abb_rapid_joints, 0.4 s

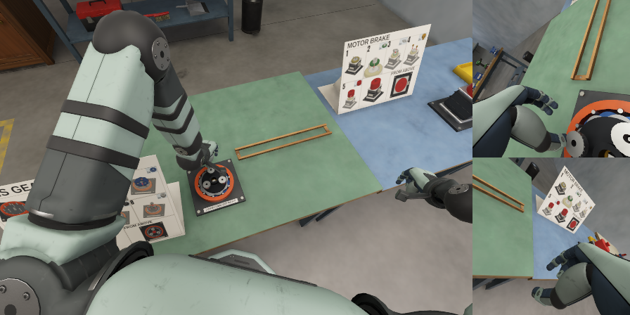R joints 148 31 -26 128 -10 24 -33, 421 -381 172, 1 0 -100, 98 -18 1, 20, tips 12 16 104, 13 62 105, 5 36 62, -8 34 55. L joints 118 -1 7 121 9 40 6, 454 172 75, 0 0 -100, -100 0 0, 38, tips 7 -14 104, 20 -65 106, 5 -65 105, -8 -33 55. Torso joints 802. Base. Head 12 60. Camera 120 14 718, 49 10 -87, 21 -98 0
T_ROB_R: MoveAbsJ [147.6,31.4,-25.5,128.1,-9.9,23.8,-32.7], vmax, fine, tool0;
T_ROB_R: g_MoveTo 20.2;
T_ROB_R: Set_thumb [12.5,16.5,104.1];
T_ROB_R: Set_index [12.7,62.2,105.1];
T_ROB_R: Set_middle [5.5,36.3,62.0];
T_ROB_R: Set_ring [-8.2,33.9,55.1];
T_ROB_L: MoveAbsJ [117.8,-1.5,7.1,121.4,9.5,40.5,6.4], vmax, fine, tool0;
T_ROB_L: g_MoveTo 38.5;
T_ROB_L: Set_thumb [7.5,-13.9,104.4];
T_ROB_L: Set_index [19.9,-65.1,105.8];
T_ROB_L: Set_middle [5.0,-64.9,105.3];
T_ROB_L: Set_ring [-8.1,-33.5,55.3];
Set_torso [801.8];
Set_base [0.0,0.0,0.0];
Set_head [12.0,60.0];

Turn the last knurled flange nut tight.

T_ROB_R: MoveAbsJ [147.8,31.4,-25.7,128.4,-10.0,24.0,-32.8], vmax, fine, tool0;
T_ROB_R: g_MoveTo 20.6;
T_ROB_R: Set_thumb [12.6,16.4,104.1];
T_ROB_R: Set_index [12.8,61.5,105.1];
T_ROB_R: Set_middle [5.5,36.2,62.0];
T_ROB_R: Set_ring [-8.1,34.1,54.9];
T_ROB_L: MoveAbsJ [117.5,-4.3,10.2,123.8,14.5,42.7,12.6], vmax, fine, tool0;
T_ROB_L: g_MoveTo 34.7;
T_ROB_L: Set_thumb [16.6,-17.0,103.9];
T_ROB_L: Set_index [19.8,-65.7,105.7];
T_ROB_L: Set_ring [-8.1,-33.6,54.5];
Set_base [0.2,-0.1,0.0];
Set_head [11.9,60.0];
